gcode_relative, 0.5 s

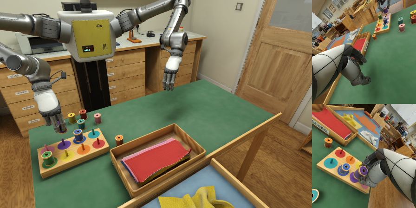R 632 -317 888, -1 -1 -100, 100 0 -1, 23, tips 15 29 134, 27 72 135, 6 65 134, -11 47 60. L 628 216 937, 0 0 -100, -64 77 0, 50, tips 13 -18 134, 25 -84 135, 7 -83 135, -11 -84 131. Base. Camera 1289 -303 1360, -69 47 -55, 54 84 4

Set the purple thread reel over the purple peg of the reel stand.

T1 G91 G1 X10.5 Y-9.7 Z-17.4 A0.0 B0.0 C0.0 S7.8
T1 M100 (thumb) -1.0 0.3 0.2
T1 M100 (index) -1.0 -0.7 0.3
T2 G91 G1 X0.0 Y0.0 Z0.0 A0.0 B0.0 C0.0 S49.6
